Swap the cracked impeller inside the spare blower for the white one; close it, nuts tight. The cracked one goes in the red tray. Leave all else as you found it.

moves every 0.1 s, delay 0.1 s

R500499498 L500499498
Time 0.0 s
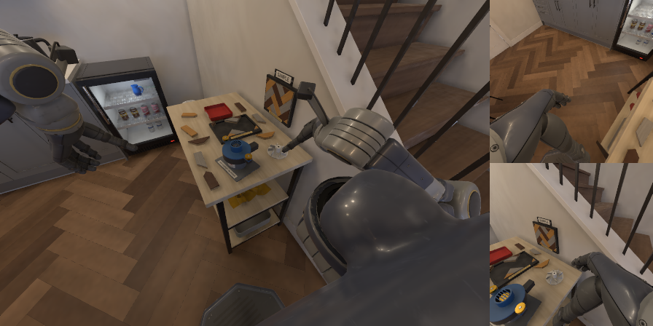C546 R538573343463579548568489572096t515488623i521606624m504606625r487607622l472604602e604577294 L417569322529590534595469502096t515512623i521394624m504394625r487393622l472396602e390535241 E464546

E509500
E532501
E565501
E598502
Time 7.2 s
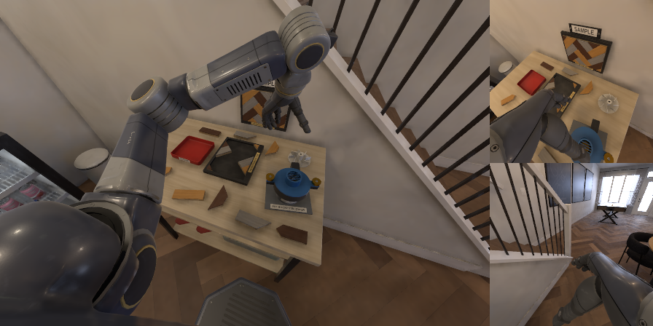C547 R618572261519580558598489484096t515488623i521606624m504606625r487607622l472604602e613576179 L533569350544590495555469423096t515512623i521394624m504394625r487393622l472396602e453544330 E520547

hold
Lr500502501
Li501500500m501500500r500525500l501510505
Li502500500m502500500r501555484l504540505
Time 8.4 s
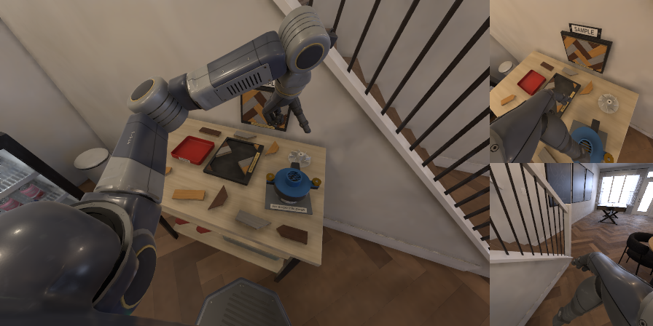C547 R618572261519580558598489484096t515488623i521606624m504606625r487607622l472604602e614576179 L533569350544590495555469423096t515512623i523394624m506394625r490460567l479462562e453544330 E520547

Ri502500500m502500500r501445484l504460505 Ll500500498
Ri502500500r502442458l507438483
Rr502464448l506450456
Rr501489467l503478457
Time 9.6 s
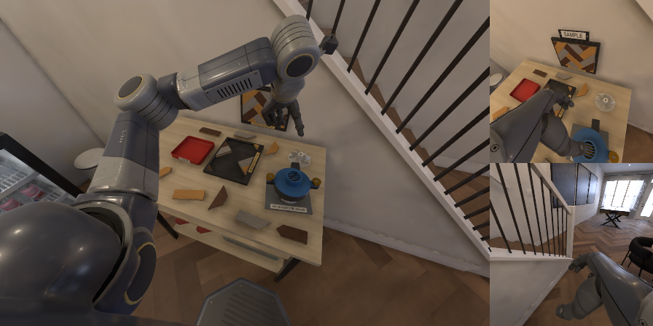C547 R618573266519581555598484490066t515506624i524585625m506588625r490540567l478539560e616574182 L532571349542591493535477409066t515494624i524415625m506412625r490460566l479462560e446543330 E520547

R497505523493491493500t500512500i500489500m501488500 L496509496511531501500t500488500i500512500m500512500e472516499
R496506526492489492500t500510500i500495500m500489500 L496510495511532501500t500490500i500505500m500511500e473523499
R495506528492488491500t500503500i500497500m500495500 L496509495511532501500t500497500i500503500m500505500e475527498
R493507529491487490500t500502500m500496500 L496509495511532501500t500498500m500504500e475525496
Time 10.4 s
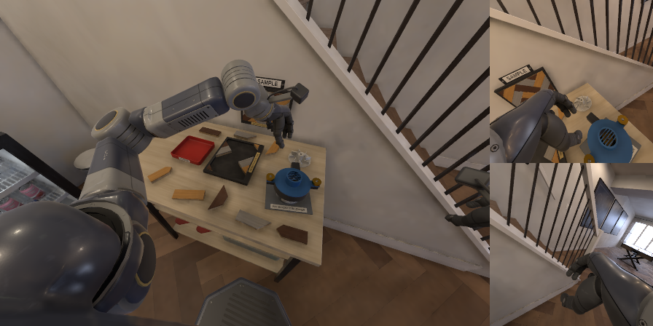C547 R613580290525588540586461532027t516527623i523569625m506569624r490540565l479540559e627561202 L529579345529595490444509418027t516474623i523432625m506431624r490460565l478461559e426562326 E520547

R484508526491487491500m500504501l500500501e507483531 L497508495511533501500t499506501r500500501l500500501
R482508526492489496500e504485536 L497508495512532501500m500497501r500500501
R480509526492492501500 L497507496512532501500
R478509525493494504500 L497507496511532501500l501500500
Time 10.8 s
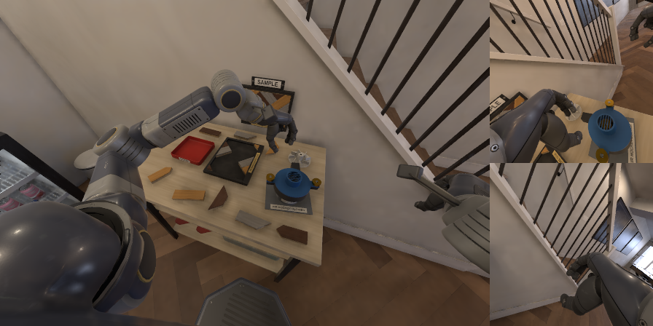C547 R605585301525591532577461551037t515521624i524573625m507573625r490540566l478539560e629556218 L528583344523597494412518456038t515479624i524427625m506426625r490460566l478461560e423571324 E520547

R476508525493494504500 L497508495511533501500
R474509522493494504500e497497539 L495510493509534501500e508512501
R473509520494494504500e494496537 L494512493507534502500
R472508519494494503500 L495513493506534503500
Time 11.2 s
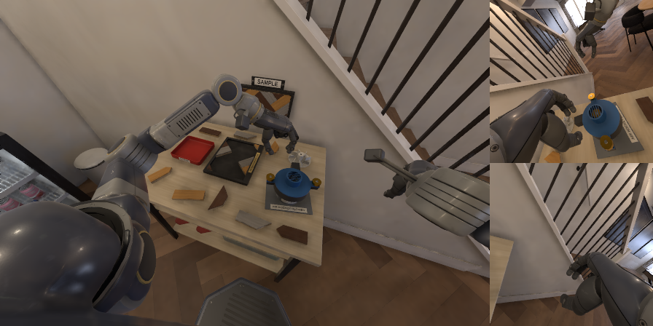C547 R595588310518595525574470560037t515521624i524573625m507573625r490540566l478539560e628555231 L526587342520598496402520500038t515480624i524427625m506426625r490460566l479461559e425576323 E520547

R471507519494494503500 L495513493505534503500
R471508518494494504500 L495511493505534503500
R470508517494494504500e488500532 L496510493505534503500e524491509
R470508517494494503500e486499532 L496509494505534503500e523485509
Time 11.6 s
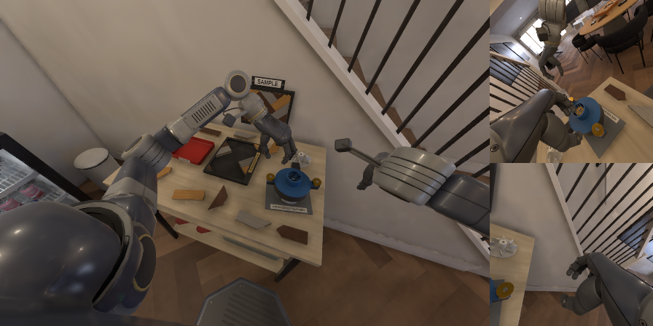C547 R581593319510598516569481570037t515521624i524573625m507573625r490540566l478539560e623555250 L524593338512599495418513555038t515480624i524427625m506426625r490460566l479461559e436576327 E520547

R470508517494494503500e485501531 L496508494505534503500e525486508
R471508516494494503500e485503529 L496508494505534502500e528490507
R472507516494495503500e484503526 L497509494505533502500e529488506
R475507514495496503500e485503523 L498510495505533503500e525478505
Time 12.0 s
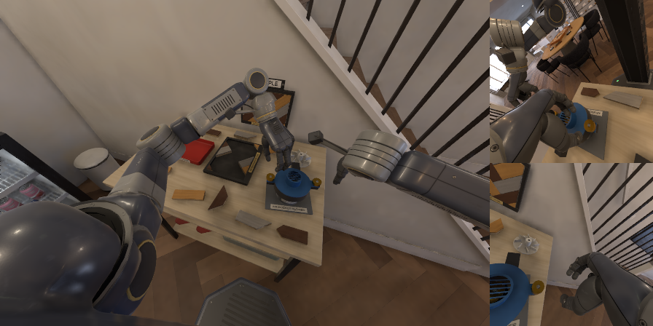C547 R570596325506599508564490576037t515521624i524573625m507573625r490540566l478539560e618555260 L523596337508600497450506586038t515480624i524427625m506426625r490460566l479461559e444572330 E520547

R479507511496496503500e488504518 L498509496504533503500e525471505
R485509508497496503500 L498508497502530503500e526471503
R490510505497497502500 L499508497501526503500
R495509502498498501500e496504504 L500506498501519502500e519481499
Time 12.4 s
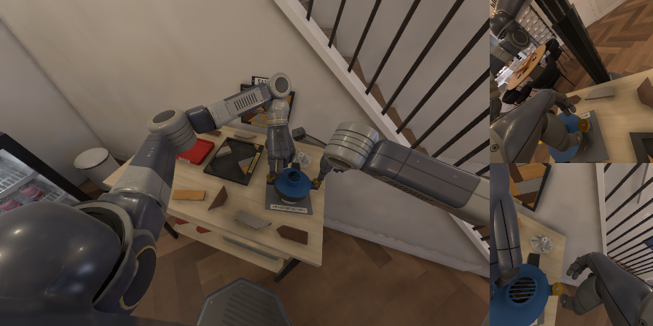C547 R561600330501600502560498580037t515521624i524573625m507573625r490540566l478539560e612557268 L522601335502600499494501600038t515480624i524427625m506426625r490460566l479461559e454562331 E520547

R498506500499498501500e500505500 L500504499501512502500e514481499
R500503499e502505498 L499500500501505501500e507488499
Re501502499
hold
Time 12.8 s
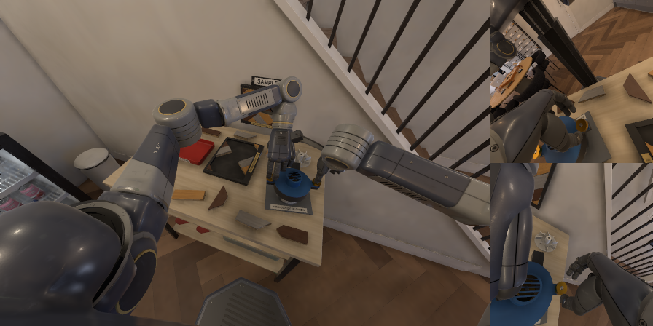C547 R561602330500600500558500581037t515521624i524573625m507573625r490540566l478539560e612559269 L522602335500600500510500600038t515480624i524427625m506426625r490460566l479461559e460556331 E520547

hold
hold
L500500499
L500500498
R499498498 L499499497
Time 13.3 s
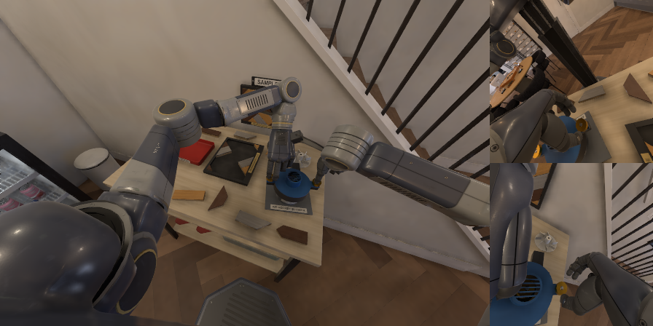C547 R561603330500600500558500581037t515521624i524573625m507573625r490540566l478539560e612559268 L522603335500600500509500600038t515480624i524427625m506426625r490460566l479461559e460556331 E520547

L499499498
hold
hold
R499501499 L499500499
R499505499 L499504499
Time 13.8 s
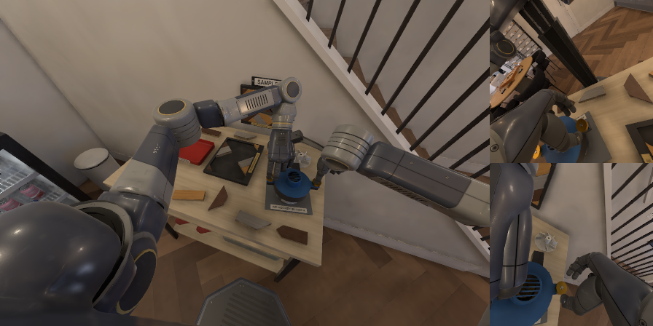C547 R560603330500600500558500581037t515521624i524573625m507573625r490540566l478539560e612559268 L522603335500600500509500600038t515480624i524427625m506426625r490460566l479461559e460556331 E520547

R499509499 L499509499e501502500
R500513500 L500514499e500498499
R500514500 L500514499
R500509499 L499509499e503508501
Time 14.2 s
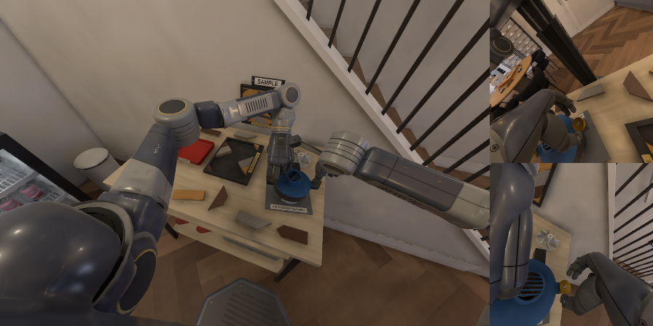C547 R560607330500600500558500581037t515521624i524573625m507573625r490540566l478539560e612562268 L522607335500600500509500600038t515480624i524427625m506426625r490460566l479461559e459555331 E520547

L499503499e502514501
Rt500502500i500499500m500499500 Lt500498500i500501500m500502500e502514501
R499503499t500505500i500496500m500495500 L499503499t500495500i500504500m500505500e502513499
R500508500 L500507499t500495500m500505500e501513499
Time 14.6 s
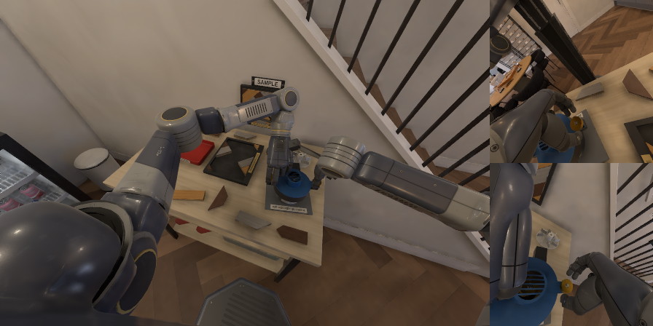C547 R560609330500600500558500581034t515523624i524572625m507571625r490540566l478539560e612563268 L522609335500600500509500600034t515478624i524428625m506429625r490460566l479461559e459561331 E520547

R500507500t500504500i500496500m500495500 L500507499t500495500i500504500m500505500e501509499
Rt500503500i500496500m500495500 L499503499500501500500t500496500i500504500m500505500e503504500
Rt500503500i500496500m500495500 L499500499t500499500i500504500m500505500
Rt500498500i500496500m499500500 L500499499500499500500t500501500i500504500m500505500
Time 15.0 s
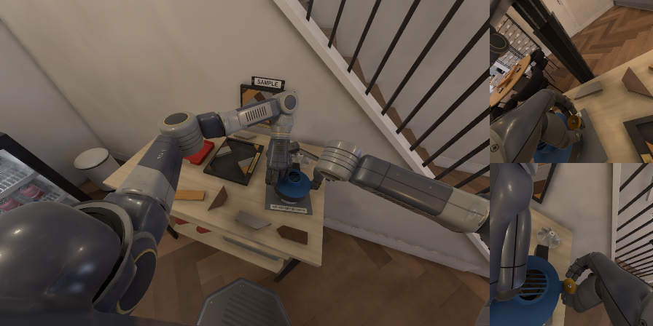C547 R561611330500600500558500581025t515526624i524566625m507566626r490540566l478539560e612564268 L522611335500600500510500599025t515474625i524434625m506434626r490460566l479461559e460563331 E520547

R499499499500487500500i500495500m500501500 L500499499500486500500i500504500m500500499
R499500499500469500500t500505499i500499500m500497499r500500499e518500474 L499500499500469500500t500498500i500499500m500502499
R500500498500458500500t500512498i499496499m500493498r500500497l501500498 L499500499501458500500t500491498i499502499m500505498r500500499l500500499
R500499498500454500500t501518496i499494498m500490497e521498463 L500499499501455499500t501485496i499505498m500509497r500500497l500500497e456507496
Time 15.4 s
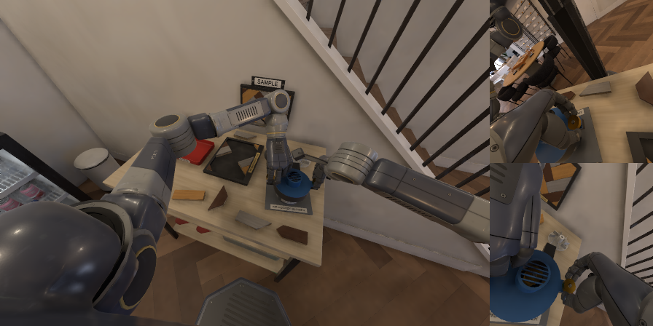C547 R560612330501600500523500597022t516528624i524564625m506566625r490540565l479540559e619565259 L522611335499600500471499596024t515473624i524435625m506434626r490460566l479461559e449567331 E520547

R500499499500454500500i499493498r500500497l501500497 L500499500500454499500t502483495i499508498m500511496
R500499500500457501500i499491497m500490496r500500497e510504477 L499499500499456499500t501488497i499505499m500508497r500500497l501499497e458503491
R500499500500458501500t499515495r500500497l501500498 L499499500500458499500i499505499m499509497r500500497
R500499500501458500500i499492498r500500497l500500498 L499499500500459500500t500486496i499506498l501499498
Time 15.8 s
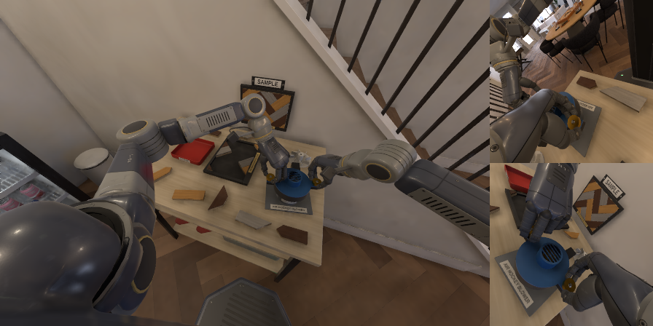C547 R560611330501600499459501591020t517528624i524563625m507565625r490540562l479540556e623565249 L522611335500600500419500558022t516472624i523436625m507435626r490460562l479460556e431568327 E520547

R500499500501458500500t499516495i499493498m499491497r500500497l500500498 L499499500500458500500t500484495i499507498m499510496r500500497l500500498e470490489
R500499500500458500500 L499499500500458500500l500500498
R500499500500459500500r500501498l500501498 L499499500500459500500r500499497l500500498e482475492
R500499500501461500500 L499499500500461500500m500511496l500499498
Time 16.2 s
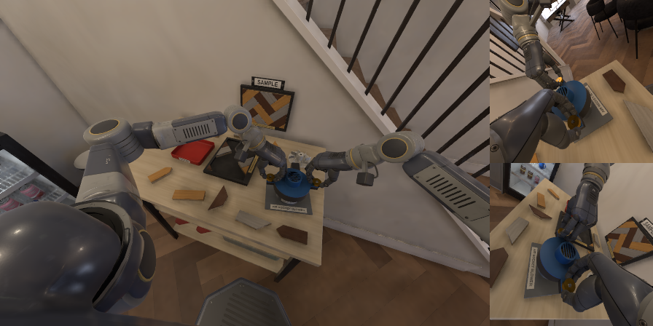C547 R561611330500600499418501557020t517528624i524563625m506564625r490539559l479540554e622571251 L522611335500600500400500507021t515471624i523436625m506435626r490460559l479460553e421564324 E520547

R500499500501462500500 L499499500501463500500t500487496i499506498m500510496r500499498
R500499501500463500500t498517495r500501498l500501498e483497531 L499499500501463500500t501485496i499507498m500511496r500499498l500499499e505485502
R499499501499463499500 L499500500500463500500l500499499e509499505
R499499500500462499500e479486532 L499499500500462500500r500499499
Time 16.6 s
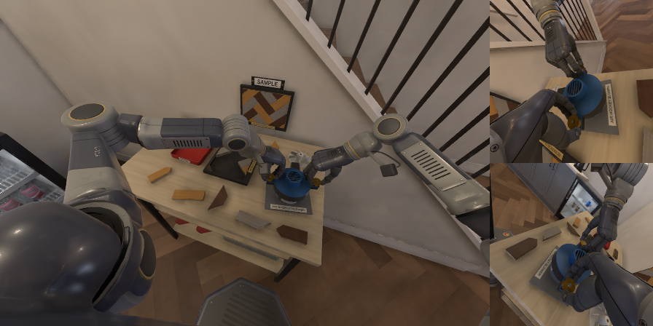C547 R561611330499600500400499504020t517528624i524563625m506564625r490541557l478541552e616573262 L522611335500600500412500453021t515472624i523436625m507435626r490459557l478459552e419553322 E520547

R499499500500459499500t497516495r499502499 L499499500500459500500t500485496r499498499
R499499500500455499500 L499499500500455500500t500487496i499506498m499510496
R499499501500456499500e465486535 L499499500500456500500t499490497i500504499m499508497
R498499500500460499500 L499499500500460500500t499488497i499505499m499509497
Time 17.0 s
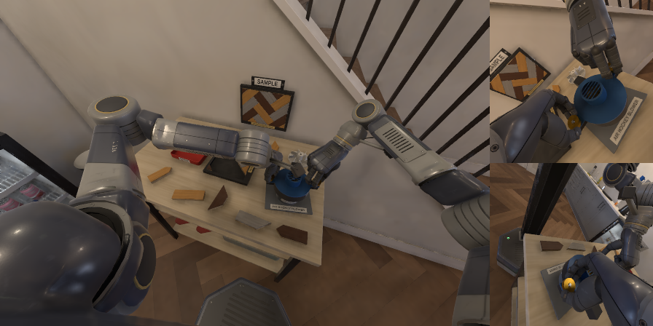C547 R561611330499600500417499445020t517529624i524563625m506564625r490543556l478542551e605568275 L522611335500600500456500410021t516472624i524436625m506435626r490457556l478458551e430551327 E520547

R498499500500467499500e473479522 L498499500500467500500t499489497i499504499m500508497e535497507
R498499500500480499500t496516496 L498499499500481500500t500489497
L498499499500493500500
Lt500488497
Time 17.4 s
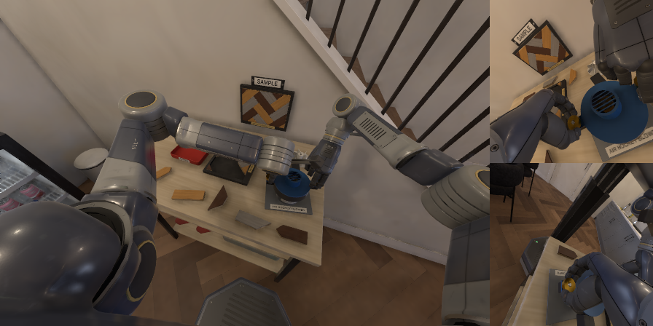C547 R561611330499600500444499417020t517529624i524564625m506565625r490543556l478542551e595561283 L522611335500600500494500400022t515472624i523436625m507435626r490457556l478458551e444550330 E520547

Lt500486497i500505499m499509497
R499499499500500500500 Lt500485496i499506498m499510496
Rt495515495
hold
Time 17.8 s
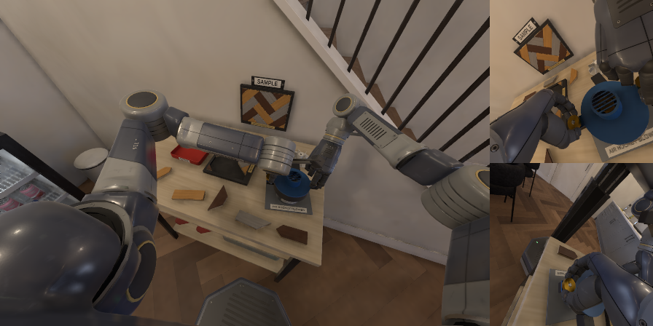C547 R561611330498600500444499417020t516529624i524564625m506565626r490543556l478542551e596561283 L522611335500600500494500400021t515472624i524436625m506435626r490457556l478458551e445550330 E520547

hold
R497499500500501498500t497512496i499494498m500492497 L498499499500502500500t500488497i500504499m500508497
R497499500500505498500t499505499i500498499m500497499 L498499499500506500500t500495499i500502500m500503499
R497499500500519498500t500499500i500501500m500501500 L498499500500520500500t500501500i500499500m500499500
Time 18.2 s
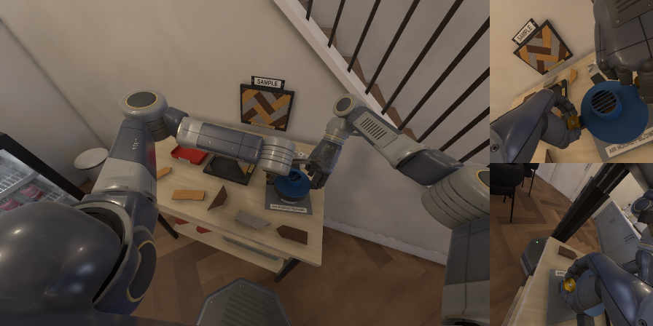C547 R561611330499600500443499418021t515529624i524564625m506565626r490543556l478542551e596561283 L522611335500600500492500400022t516472624i524436625m506435626r490457556l478458551e444550330 E520547

R497499500500534499500t500498500i500502500m500502500e524506482 L498500500500535500500t499502500i500498500m500498500e462502492
R498499500500543499500t500497500i500503500m500503500 L498500499500543500500t499503500i500497500m500497500
R499500499500546499500t500497500i499503500m500504500e533507467 L498500499500546500500i500497500m500497500e456499485
R500500498500544500500 L500499499500545500500
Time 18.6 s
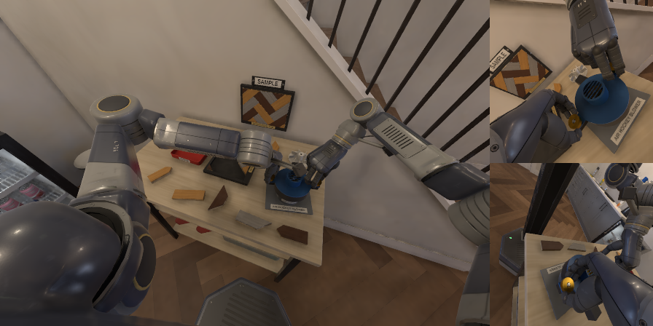C547 R561611331500600500410500457027t515525624i525567625m506569626r490543556l478542551e605563276 L522611335499600500444499417028t516475625i524433625m506432626r490457556l478458551e432551327 E520547

R501499498500540500500t501498500e527503466 L500498499500541499500e475505489
R500499498500538500500 L500499498500539498500m500499500
R500499498500537500500t501500500r500499502l500499501e519497470 L500498500500538498500m500499500
R500499499501537500500t500501500i500501500m500499500r500499504l500499504 L500498500500537499500r500501502l500500503e499521500
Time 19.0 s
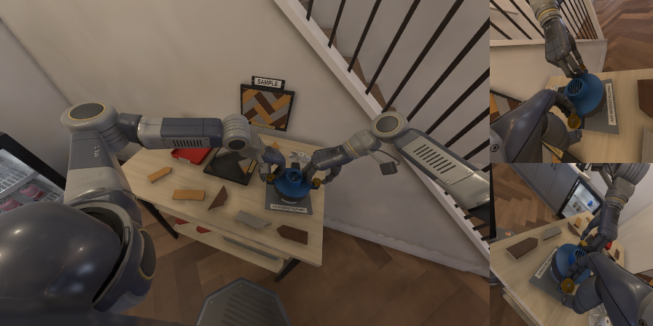C547 R561611330501600499403501523032t516523624i524569625m506571626r490542556l478541551e619564259 L522611335500600500404500471030t516476625i524431625m506430626r490457556l478458551e419555322 E520547

R500500499501537500500t499501500l500499503e508492485 L500499500500537500500i500499500r500502506l501502505e506519504
R499500499501536501500m500499499r500499506l501499505e509477480 L500500499500537500500r500501504l501503506
R500499499501536501500e505462484 L500500499500537500500l501502504
R500498499500536500500r500499504l501499503 L500499498501536500500r500500502l501501503
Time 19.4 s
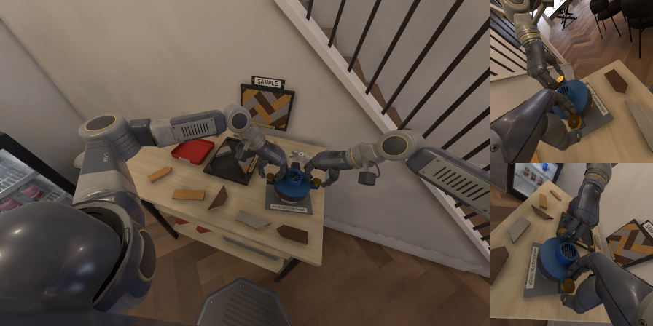C547 R561611331501600500429500571031t515524624i524570625m506570625r490541563l478540557e623553249 L522611336500600500403500525031t516476625i524431625m506430626r490458561l478461557e423563324 E520547

R499500498500535501500r500500502e496468497 L499500498501536499500l500500502
R499499499500534501500r500500502l500500502e497484501 L499499499500535500500r500500502l500500502
R499500499500534500500e497504509 L500500500500534500500r500500502
R499500500500536500500e497517515 L501500500501535500500r500500502
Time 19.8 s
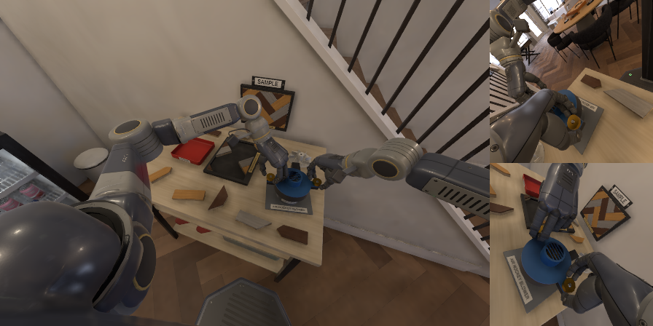C547 R561611330501600499473501596031t515524624i524570625m506570625r490540565l478539559e622546250 L522611335500600500429501571031t516476625i524431625m506430626r490459563l478461559e435567328 E520547

R500499500500543500500e493527525 L500500499501542500500r500500502
R500498500501548500500t500504500i500496500m500496500 L499499499501547501500t499495500i500503500m500505500r500501502
R500499500501548500500t500505500i500495500l501500500 L499499499500547501500i500504500m500506500e550492504
R499499500500542500500t500505500i500495500m500496500 L499499499500541500500t500495500i500504500m500506500e543486502
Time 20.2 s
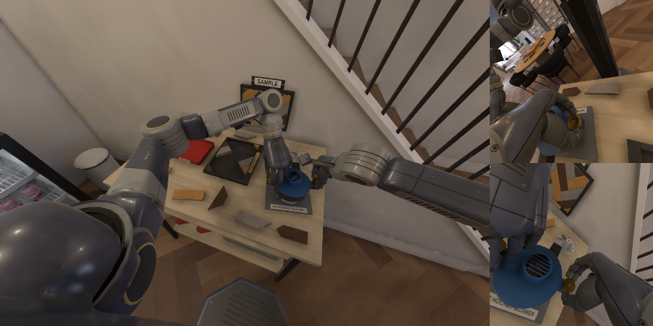C547 R561611330500600500538500592025t515526624i524566625m506567625r490540566l478539559e616552262 L522611335500600500488500599025t515473625i524433625m506434626r490460566l478461560e453565331 E520547

R499499500500526499500t500499500i500495500m500496500 L499500499500525500500t500500499i500504500m500501499e525486500
R499499499500506499500t501500500i500495500m500495500 L499500499501506500500t500498499i499500500m500502499
R500500499499483500500t501504499i500499500m500499500 L499500499501483500500t500492498i499502499m500504498r500500499l501500499e485497501
R499500498499465500500t501511498i499498499m500498499r500500499l500500499 L499499499500464500500t500486497i499505499m500507498r500500497l501500497
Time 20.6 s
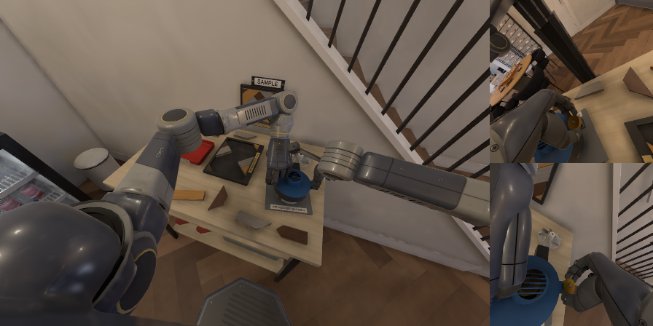C547 R561611330500600500549500587024t515525625i524563626m506564626r490540566l479539559e614552265 L522611335500600500499500600023t515473624i523434625m506435625r490460566l478461559e456561331 E520547

R499499498500457500500t501517496i499495498m500496498r500500497l500500497e522506465 L499499499500456500500t502484496i499507498m500508497
R499499499500455500500t500516496i499493498m500494498e519500466 L499499499500455500500r500500497l501500497
R500499499500457500500i499492498m500493497r500500497l501501497 L499499499500456500500r500500497e459509493
R500499500501459500500r500500497 L499499499500458499500l501499498
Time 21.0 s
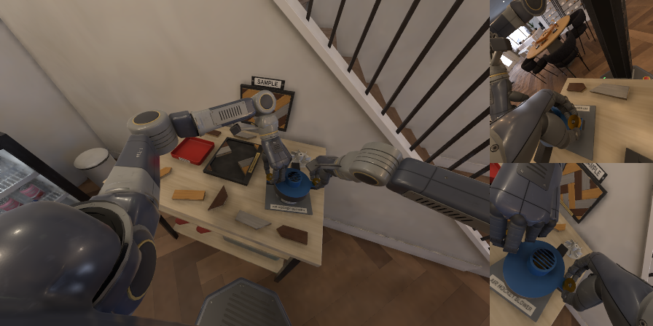C547 R560611330501600499486501599021t516528624i524564626m506565625r490540562l479540556e622553251 L522611335499600500439499579021t514472624i523435625m506436625r490460562l479461556e438564330 E520547

R500499500501461501500t499515496l501501498 L499499499500460499500r500500497l500500498e464499490
R500499500500461501500r500500497l500500498 L499499499500461499500
R500499500500461500500e498521506 L499499499500460499500t504486496r500499497l500500498
R500499500500460500500r500501497l500500498e495517512 L499499499500460499500
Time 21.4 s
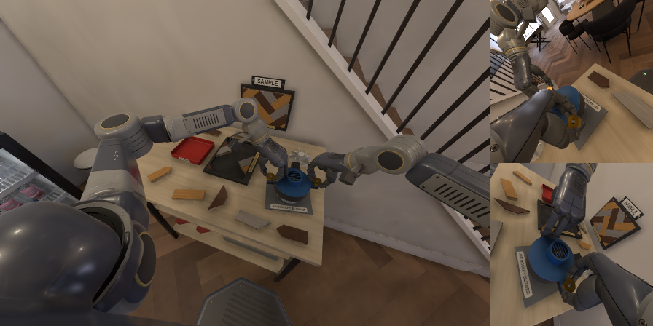C547 R561611330501600500434501575021t516528625i524563626m506565625r490540559l479540554e624561249 L522610335500600500405500532021t514471624i523435625m506436625r490460559l479461553e424560325 E520547

R500499501500462501500 L499499499500462499500
R500499501500465501500 L499499499500464500500r500499498l500499499e490465492
R499499501500466500500r500501498l500501499 L499499499500465500500
R499499501500465500500e485504527 L499499499500465499500e503476497
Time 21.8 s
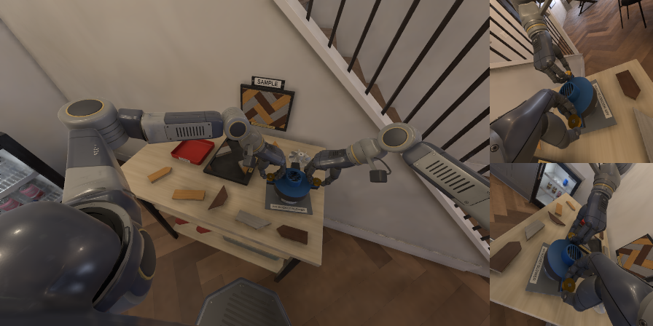C547 R561611330501600500405501530021t516528625i524563626m506565625r490542557l478541552e619567257 L521611336499600500402499478021t515471624i523434625m506436625r490458556l478459552e420546322 E520547

R499499501500465500500 L499499498500465499500r499498499l500499499e505499502
R499499501500465500500 L500499498500465499500e509516508
R499499500500462500500 L500499499500463500500e517529513
R499499500500455500500t498515496r500501500 L500499499500455500500e531526517
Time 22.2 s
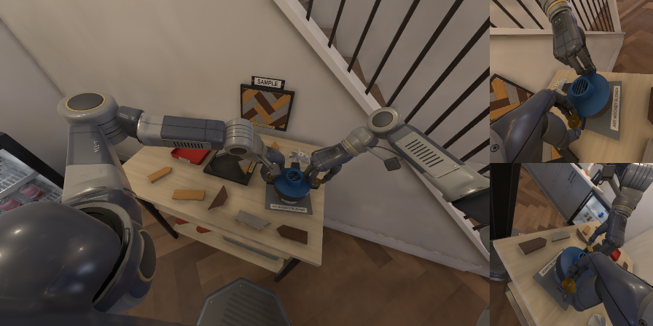C547 R561611330500600500403500477021t516528625i524564626m506565625r490542556l478541551e611567269 L522611335500600500427500432021t515471624i523434625m506436625r489457556l478458551e424551324 E520547

R498499501500451500500 L500499499500450499500
R498499500499452500500 L500499499501451500500e550496515
R498499500499460499500t498510498i499495499m500495499e466484527 L500499499501460500500t501491498i500505499m500505499e547490509
R498499500500478499500t500502500i500499500m500499500 L500499500501479500500t500498500i500501500m500501500
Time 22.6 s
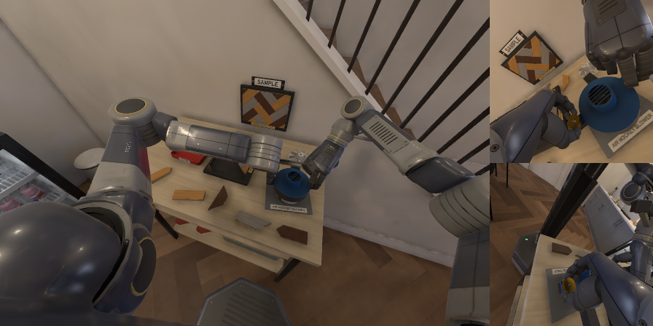C547 R561611330500600500438500421021t516528625i524564626m506565625r490543556l478541551e597562282 L521611335501600500487500401021t515472624i524434625m506436625r489457556l478458551e442552330 E520547

R497499500500499500500t500499500i500501500m500501500 L500499500500500500500t500501500i500498500m500499500
R498500499500521500500t500498500i500502500m500502500e514502490 L500499499499521501500t501501500i500497500m500497500e478498496
R498500499500538500500t499497499i500503499m500503499 L499499499500538501500t501502500i500496500m500496500
R499499499500547500500t500496500i500503500m500504500e534506469 L499499499500547500500i500498500e452502486
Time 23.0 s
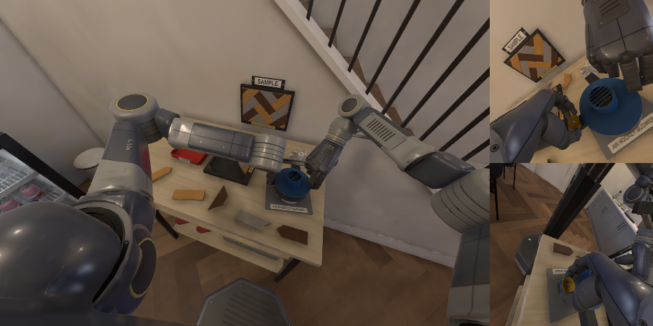C547 R561611330501600500426501432026t516526625i525567626m506567626r490543556l478541551e599561281 L522610335500600500470499405026t516474624i524432625m506434625r489457556l478458551e440551329 E520547

R500498498500550500500t500497500i499503500m500502500 L500500498500550500500e457487483
R500498498500545501500t500499500i499503500r500499502l500499502 L500500498500545499500i500501500m500499500e471473483
R500499498500538501500t499500500i499501500r500500504l500499503 L500499499500538499500m500499500r500501502l500501501e482481488
R500500499500535501500r500499503 L500498500500535499500t499501500i500500501r500502506l501502505
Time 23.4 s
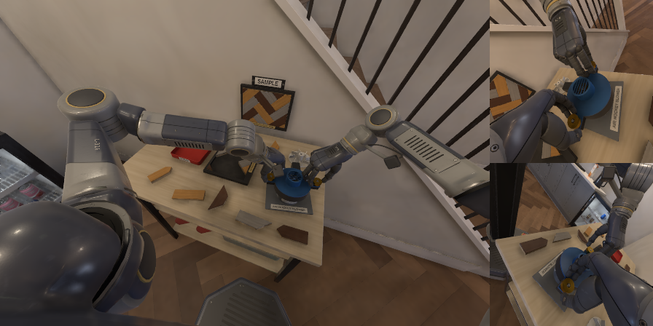C547 R561610331501600500400501501032t516523625i524570626m506570625r490542558l478541553e616563264 L522611335499600500413499450029t516475624i524431625m506431626r490457556l478459551e421544322 E520547

R500500499501535500500r500498506l501498503 L499499500500535499500i500499500
R499499499501535500500t500501500l501498503e514490475 L499500500500536499500r500501503e498526503
R499499499500535500500r500499505l501499503 L499499499500536500500r500500502l500500502
R500499499500535500500e507470482 L500499499500536500500r500500502
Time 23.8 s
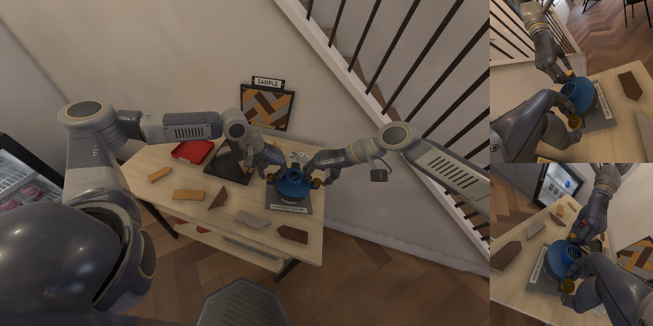C547 R561611330501600500411501546032t515523625i523570626m506570625r490540564l479539557e621561255 L522611335500600500400500494030t515476624i524430625m506431626r490459561l478461556e419552322 E520547

R500499499500536501500l500500502 L500500499500537500500l500500502
R500499499500536501500 L500500499501537500500r500500502e525517511
R499499499501525501500 L500500499501542500500r500500502l501500502
L500499499500549500500e544507514
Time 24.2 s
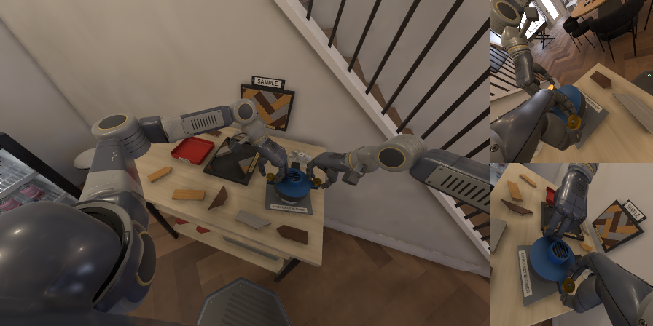C547 R561610330500600500445500584031t515524625i523570626m506570625r490540566l479539559e623546248 L522610335500600500412500548030t515476624i524430625m506431626r490459564l478461558e426562326 E520547

R500500500500502500500 L500499499500538500500
L500499499500517500500r500501501
hold
R498498498
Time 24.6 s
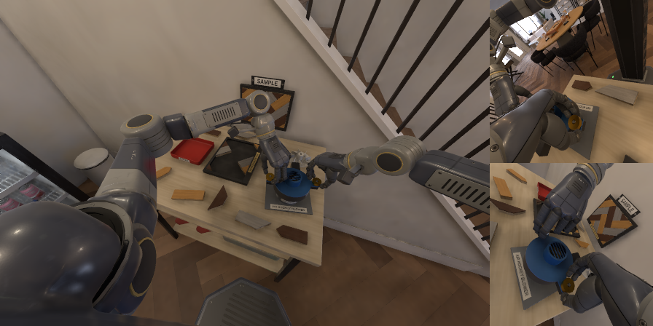C547 R561611331500600500449500586031t515524625i523570626m506570625r490540566l479539559e622543248 L522610335500600499441501581030t515476624i524430625m506431626r490459566l479461559e438564329 E520547

hold
L500500500
R500500499500501500500
R499500499500502500500e502506500 L500500499501501500500
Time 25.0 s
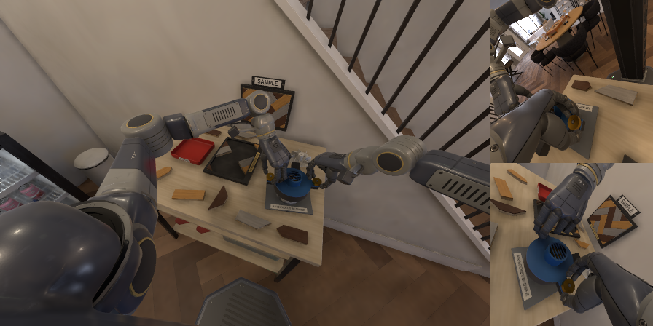C547 R561610330500600500449500586031t515524625i523570626m506570625r490540566l479539559e622543248 L522610335500600499440501580030t515476624i524430625m506431626r490460566l479461559e439564330 E520547

R499499499500506500500e502508501 L499500499501506500500
R500500499500518500500e501506502 L499499499500519500500
R500500499500529500500e498505507 L500499499500529500500
R499500499500535500500 L500499499500535500500
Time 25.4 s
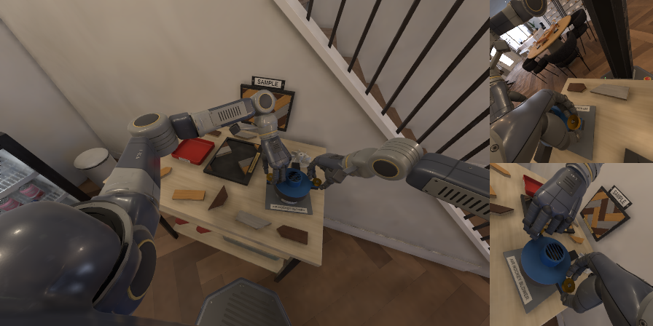C547 R561611330500600500466500594031t515524625i523570626m506570625r490540566l479539559e622545248 L522611335500600500457500590031t515476624i524430625m506431626r490460566l479461559e443564330 E520547

R499499500500539500500 L499500499500538500500
R499498500500541500500 L499500499500540500500e539487500
R499499500500546500500 L499500499501545500500e541469497
R499500500500552500500 L500499499501552500500e545459492
